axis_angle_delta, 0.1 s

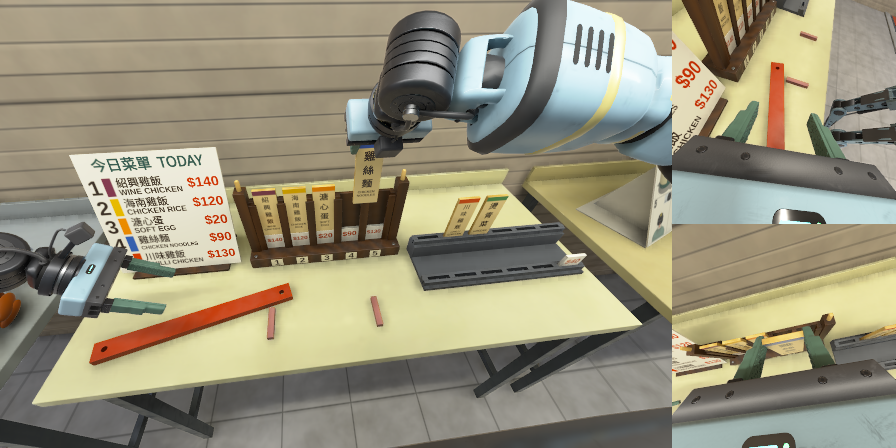R 587 -119 1145, 69 0 -72, 0 -100 -1, 51. L 468 284 942, 9 -79 -61, -99 -11 0, 69. Base. Head -7 44. Camera 173 -9 1363, 71 -8 -69, -11 -99 0

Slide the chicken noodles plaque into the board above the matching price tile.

right position: 3.2 1.7 0.7; rotation: 0.46 -0.69 0.56 0.2; gripper: 4.0
left position: 0.0 0.0 0.0
base: 0.0 0.0 0.0
